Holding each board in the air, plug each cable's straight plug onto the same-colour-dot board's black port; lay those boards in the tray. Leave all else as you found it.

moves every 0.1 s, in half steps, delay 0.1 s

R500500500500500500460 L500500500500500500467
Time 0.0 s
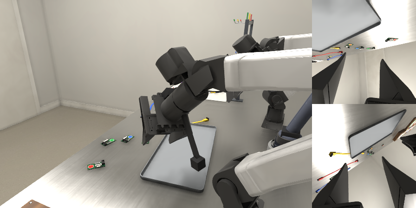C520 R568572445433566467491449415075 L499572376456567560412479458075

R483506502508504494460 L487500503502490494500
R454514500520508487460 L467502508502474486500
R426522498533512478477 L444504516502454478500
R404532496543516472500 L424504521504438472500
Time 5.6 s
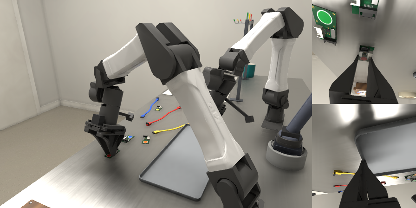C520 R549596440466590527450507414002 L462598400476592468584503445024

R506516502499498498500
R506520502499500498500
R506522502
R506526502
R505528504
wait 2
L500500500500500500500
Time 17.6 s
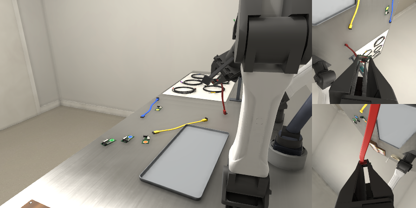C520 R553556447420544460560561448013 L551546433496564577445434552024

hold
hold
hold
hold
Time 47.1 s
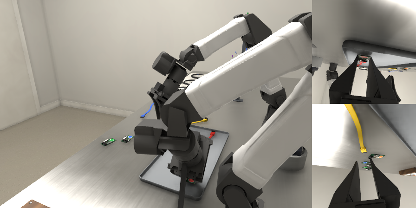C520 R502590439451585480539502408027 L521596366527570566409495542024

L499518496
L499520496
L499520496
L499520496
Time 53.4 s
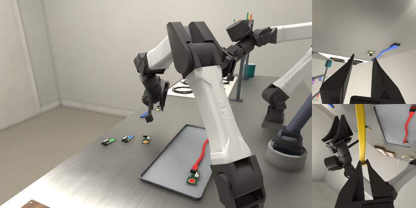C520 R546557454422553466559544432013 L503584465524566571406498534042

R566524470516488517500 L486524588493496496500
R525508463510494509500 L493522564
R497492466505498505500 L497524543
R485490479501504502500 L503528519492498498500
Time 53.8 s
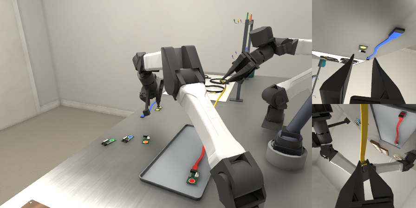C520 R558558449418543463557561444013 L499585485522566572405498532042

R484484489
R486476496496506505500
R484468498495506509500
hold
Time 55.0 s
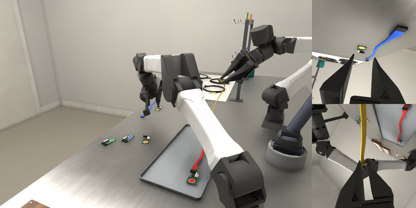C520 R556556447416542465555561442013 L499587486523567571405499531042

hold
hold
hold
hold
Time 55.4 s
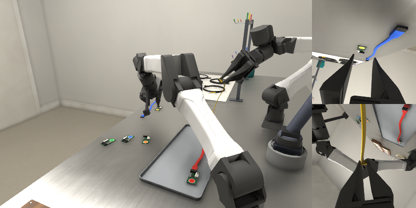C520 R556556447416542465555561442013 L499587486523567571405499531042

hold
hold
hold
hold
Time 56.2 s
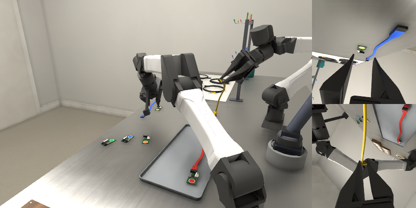C520 R556556447416542465555561442013 L499587486523567571405499531042

hold
hold
hold
hold
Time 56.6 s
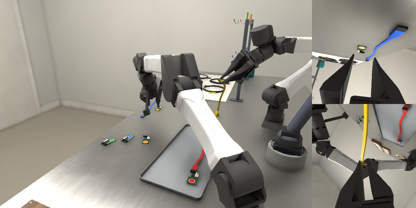C520 R556556447416542465555561442013 L499587486523567571405499531042

hold
hold
hold
hold
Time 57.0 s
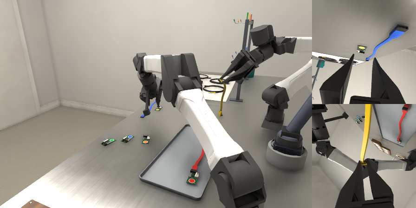C520 R556556447416542465555561442013 L499587486523567571405499531042

hold
hold
hold
L502510501
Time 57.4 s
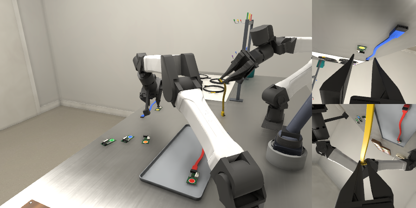C520 R556556447416542465555561442013 L499587486523567571405499531042

hold
hold
hold
hold
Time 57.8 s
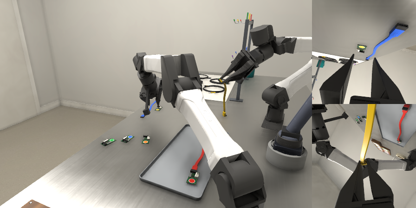C520 R556556447416542465555561442013 L499587486523567571405499531042

hold
hold
hold
hold
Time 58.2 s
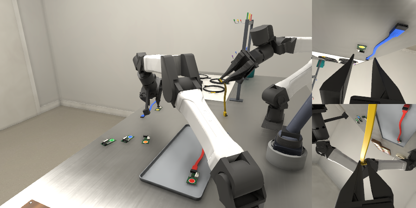C520 R556556447416542465555561442013 L499587486523567571405499531042

hold
hold
hold
hold
L508522508
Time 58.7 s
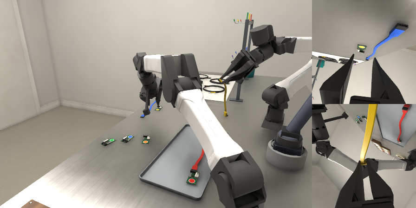C520 R556556447416542465555561442013 L499587486523567571405499531042

L514532516
L518540524
L520540524
L519540522
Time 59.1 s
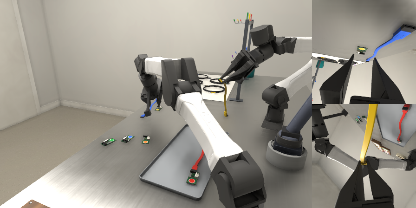C520 R556556447416542465555561442013 L500589489522567571405499531042

L515542514
L512540509494500498500
L508534508496500499500
L510546503494500498500
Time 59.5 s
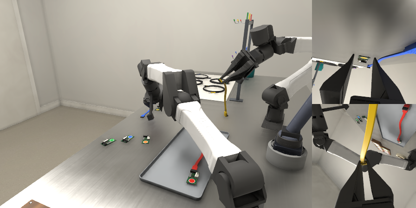C520 R556556447416542465554561442013 L501591494522565573405497531042

L513558497
L515568492488500497500
L514564494490500497500
L513552497
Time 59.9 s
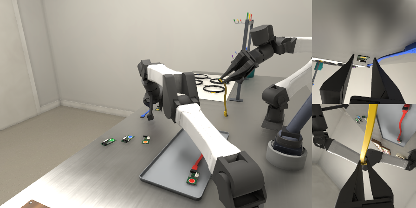C520 R556556447416542465554561442013 L502594493522567571405499531042

hold
hold
L511504507504504501500
L513486506506504502500
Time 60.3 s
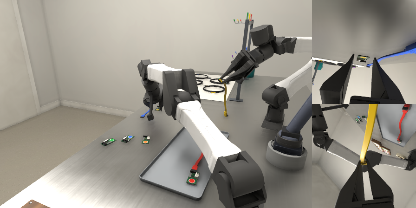C520 R556556447416542465554561442013 L502595493522567571405499531042

L517502507500504500500
L518522511496500499500
L515536512494500498500
L517550507
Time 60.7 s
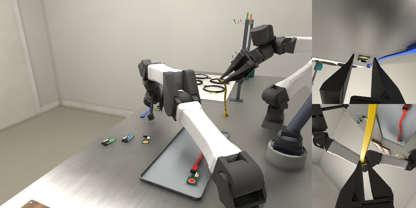C520 R556556447416542465554561442013 L502593494521566572405498530042

L516540502496502499500
L516528502496502499500
L516530500496502499500
hold
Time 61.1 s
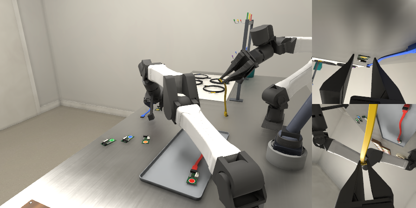C520 R556556447416542465554561442013 L502592494521566572405498530042

L514510508
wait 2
L518552486487504494500
L523600461470506488500
L524612459468504489500
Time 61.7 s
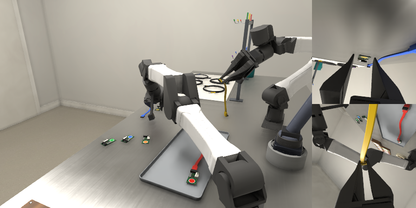C520 R556556447416542465554561442013 L503594494522567571405499530042

L527622455
L528634450461500489500
L528638450
L528632452
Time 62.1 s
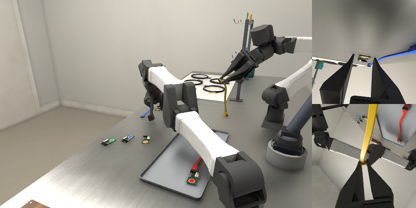C520 R556556447416542465554561442013 L502593496522565573405498531042

L527626455
L527626455
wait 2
L528636452463500490460
L527628455465500492460
L527630455465500492467
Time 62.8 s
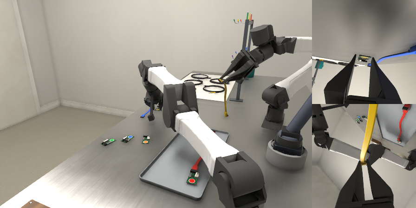C520 R556556447416542465554561442013 L502595495523566572405499531025

hold
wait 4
L524612459469500494500
L514550462482500497500
L503480466498502499500
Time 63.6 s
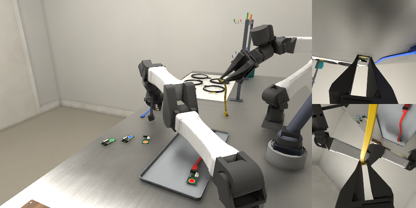C520 R556556447416542465554561442013 L502595495523565572405499531024

L503426451505502504500
L515390438511504511500
L521368423516504519500
L521362408517508528500
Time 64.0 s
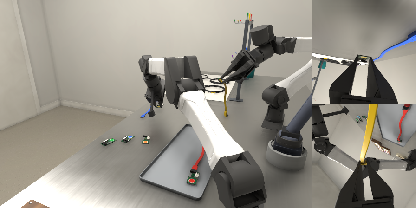C520 R556556447416542465554561442013 L506592483524569568406500533024

L532376405518512534500
L544406400513516535500
L554438394507518535500
L559452390505518536500
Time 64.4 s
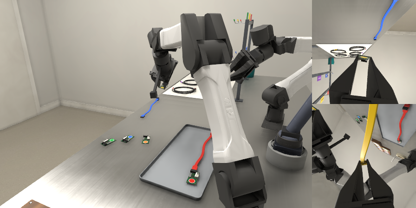C520 R556556447416542465554561442013 L511571466516567573410479539024

L560452388504518538500
L559442390506518539500
L560432394510518538500
L565432398511518536500
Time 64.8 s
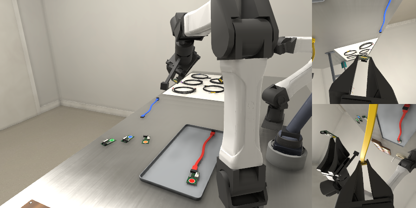C520 R556556447416542465554561442013 L523563445509569572423459549024

L572440404509516534500
L576452413509514529500
L577462432506510524500
L575466460505508520500
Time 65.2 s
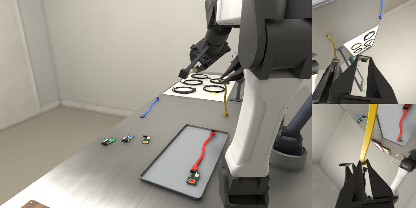C520 R556556447416542465554561442013 L537550429503565576438442552024

L572468493506506516500
L562480517506504510500
L547484534507502504500
L533490538
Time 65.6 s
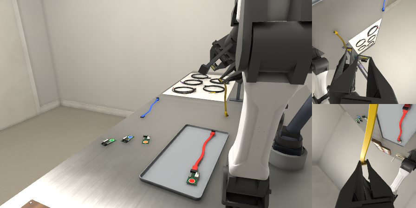C520 R555556447416542465554561442013 L549546428500563578445435552024

L522494533
L513496522502500501500
hold
hold
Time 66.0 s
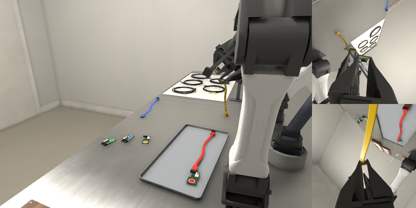C520 R555556447416542465554561442013 L552545433500562579446434552024

L503500503
hold
hold
hold
hold
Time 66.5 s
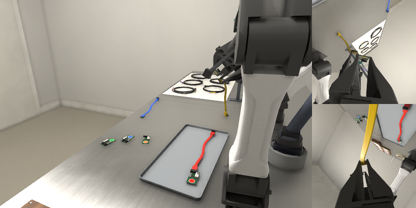C520 R555556447416542465554561442013 L553541434501559581445433550024

hold
R501496504499500502500
R508504508502498501500
R511498511504498499500
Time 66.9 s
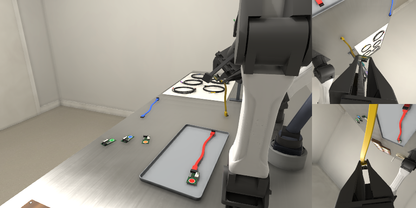C520 R556555447416541465554561442013 L553543434501560580445433550024

R512494516507500498500
R512490516509500498500
R508486515509500498500
R504488507507500498500
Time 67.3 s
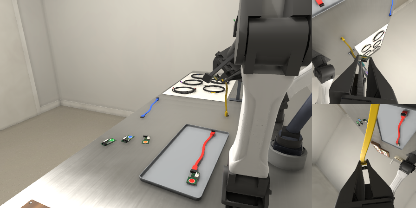C520 R558556450417544467555562445013 L553543434501560580445433550024

R498490501
R490488499500502500500
R488480499499504504500
R488478499
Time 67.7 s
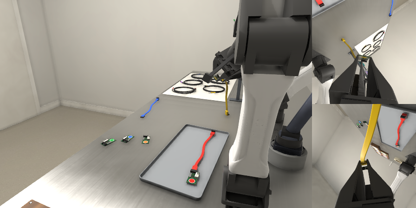C520 R557555450418547468556562445013 L553543434501560580445433550024

R492480498
hold
R494484498
hold
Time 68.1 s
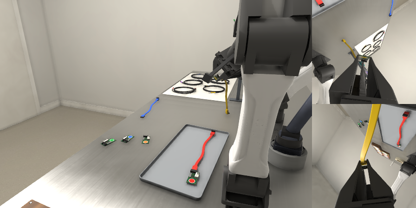C520 R557554450417546469555563445013 L553543434501560580445433551024

hold
hold
hold
hold
R499484502498498506500
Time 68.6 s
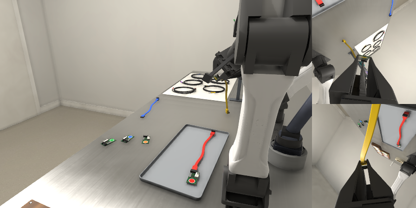C520 R557554450417546468556563445013 L553543434501560580445433551024

R505482504501496504500
R506486500501496502500
R503490497500498500500
R494484498499502502500
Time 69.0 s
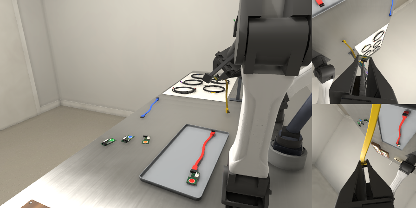C520 R558554450417546467556563446013 L553543434501560580445433551024

R490476499496504505500
R490478499
hold
hold
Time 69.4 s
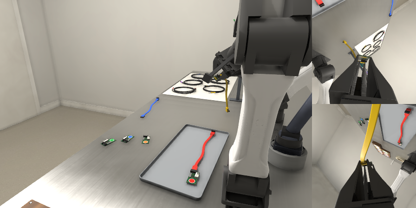C520 R557552450417545468555563445013 L553543434501560580445433551024

hold
hold
R494486498501502502500
R493488496504502501500
R490486491
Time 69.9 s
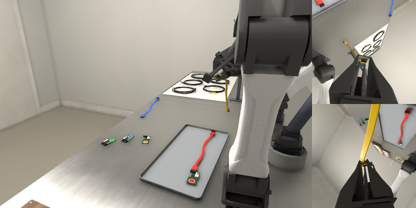C520 R557552450417545468555563445013 L553543434501560580445433551024

R488484491503500503500
R489484493
hold
R494484498499502504500
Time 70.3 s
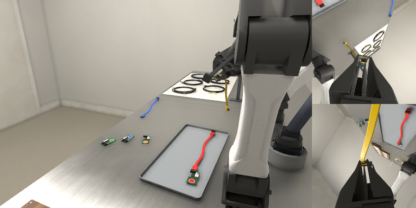C520 R556552449417547469556564447013 L553543434500560580445433550024

hold
hold
R482454468491486518500 L532494521508510492500
R472420436481472530500 L563474542519520482500
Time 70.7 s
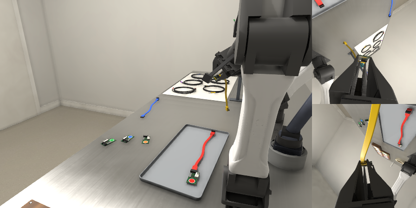C520 R556552449417547470556563446013 L552543434500560580445433550024

R467388408476458543500 L590456556528532474500
R467354379470444556500 L620440570538542467500
R471324355465430569500 L644422581546552459500
R476298336462420579500 L666406589552560454500
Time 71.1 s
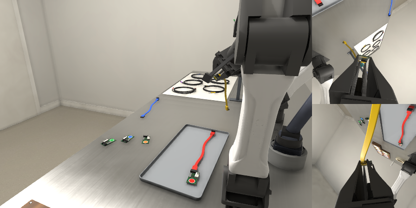C520 R555551447417545467556563445013 L553542435502558581445433550024

R481278325460412586500 L682392593559568450500
R488262316460404593500 L693382596562572447500
R489258319460404595500 L697378599565574445500
R489272329461410589500 L687386597561570450500
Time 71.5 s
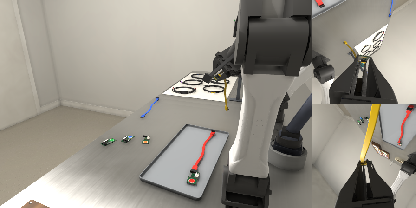C520 R555550445417544465556562445013 L554542434502559581445433550024

R481330372473436567500 L640420578545552463500
R477398423485464541500 L587460553525530478500
R486448467495486519500 L543486526511512491500
R496488507503504503500 L504504501499498504500
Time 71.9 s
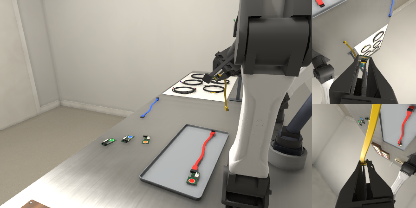C520 R555551446417546468556563446013 L553542434501559581445433550024

R504508524506514493500 L485510488494492509500
R511520536508520488500 L472514480489490511500
R513522535508518488500 L470514479
R512518530 L476512483
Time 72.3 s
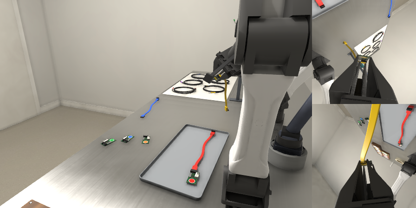C520 R555552447416547471555565447013 L552543433498560580445433550024

R505502514502508494500 L491508494495498505500
R496486499497500503500 L505502504500502500500
R495482496 L507500506502504499500
R492482498497500503500
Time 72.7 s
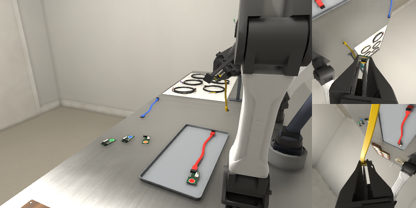C520 R555551447417547470555564447013 L552543433498560580445433550024

hold
hold
R494482498498500506500
R494482498498500506514
hold
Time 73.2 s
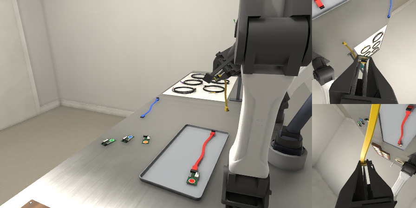C520 R555551447417547470555564446013 L552543433498560580445432550024

hold
hold
L504502501501502498500
L486508474491502502500
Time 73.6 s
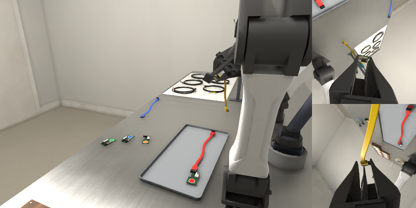C520 R554551447417547470555564446027 L552543433499560580445433550024

R498482501 L468516444480500505500
R512476516 L445516419461498506500
R526474540499500502500 L433516403442498499500
R526486573501498498500 L428508398437496481500
